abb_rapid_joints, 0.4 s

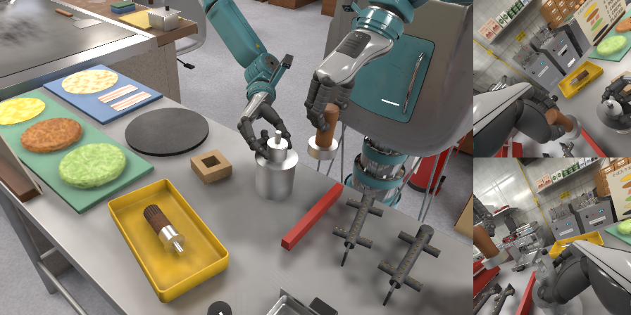R joints 100 34 -138 123 -37 -48 -160, 440 -6 106, 5 91 -41, 100 -6 0, 24, tips 15 20 124, 15 74 125, 6 43 74. L joints 127 34 -107 130 71 -80 101, 440 106 233, 0 0 -100, -100 -5 0, 23, tips 15 -27 125, 24 -65 125, 7 -64 125. Torso joints 290. Base. Camera 864 415 544, -48 -62 -62, -79 61 1
T_ROB_R: MoveAbsJ [100.1,34.2,-137.9,123.3,-37.2,-48.2,-159.9], vmax, fine, tool0;
T_ROB_R: g_MoveTo 23.6;
T_ROB_R: Set_thumb [14.9,20.1,124.3];
T_ROB_R: Set_index [15.0,74.3,125.4];
T_ROB_R: Set_middle [5.9,43.1,73.9];
T_ROB_L: MoveAbsJ [127.0,34.3,-106.9,129.6,71.4,-79.7,100.8], vmax, fine, tool0;
T_ROB_L: g_MoveTo 22.6;
T_ROB_L: Set_thumb [15.2,-26.6,124.5];
T_ROB_L: Set_index [24.2,-64.8,125.2];
T_ROB_L: Set_middle [6.6,-63.6,125.1];
Set_torso [290.2];
Set_base [0.0,0.0,0.0];

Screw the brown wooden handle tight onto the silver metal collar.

T_ROB_R: MoveAbsJ [99.7,33.7,-138.2,122.8,-37.1,-48.5,-160.5], vmax, fine, tool0;
T_ROB_R: g_MoveTo 6.1;
T_ROB_R: Set_thumb [16.0,35.2,121.0];
T_ROB_R: Set_index [16.5,58.5,122.1];
T_ROB_R: Set_middle [5.9,43.1,71.4];
T_ROB_L: MoveAbsJ [125.7,7.8,-104.9,107.5,89.9,-100.9,140.0], vmax, fine, tool0;
T_ROB_L: g_MoveTo 8.1;
T_ROB_L: Set_thumb [17.7,-49.9,117.3];
T_ROB_L: Set_index [22.0,-52.0,121.2];
T_ROB_L: Set_middle [6.0,-52.7,120.4];
